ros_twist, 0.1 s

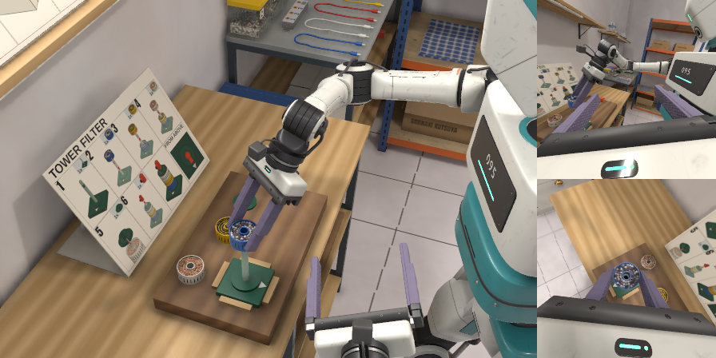R 570 -16 1005, 42 27 -87, 55 -84 1, 57. L 379 157 1144, -7 -100 -7, -95 4 31, 128. Camera 518 733 1862, 0 -73 -69, -100 -1 1

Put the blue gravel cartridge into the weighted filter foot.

right_twist: {linear: {x: 0.000, y: 0.003, z: -0.044}, angular: {x: 0.00, y: 0.00, z: 0.00}}
right_gripper: {position: 0.047}
left_twist: {linear: {x: 0.000, y: 0.000, z: 0.000}, angular: {x: 0.00, y: 0.00, z: 0.00}}
left_gripper: {position: 0.128}
